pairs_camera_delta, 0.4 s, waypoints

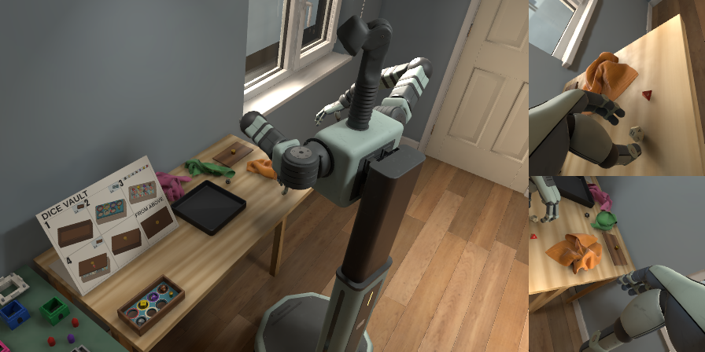R 286 -228 1914, -9 79 61, -99 -12 0, 81, tips 13 -10 103, 18 89 104, 3 90 105, -11 90 102. L 85 49 1819, -8 78 62, 13 62 -77, 38, tips 13 -14 104, 20 -65 105, 5 -65 105, -8 -34 55. Base. Camera 1194, 8 -78 -62

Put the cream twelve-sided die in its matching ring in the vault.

R: position x=+0 y=+0 z=+0 | L: position x=-1 y=+23 z=+19 rotation rx=+0.2 ry=+0.5 rz=+0.4 thumb thumb_x=+0 thumb_y=+0 thumb_z=+0 index index_x=+0 index_y=+0 index_z=+0 middle middle_x=+0 middle_y=+0 middle_z=+0 ring ring_x=+0 ring_y=+0 ring_z=+0 | base forward=+0 left=+0 turn_left=+0.0
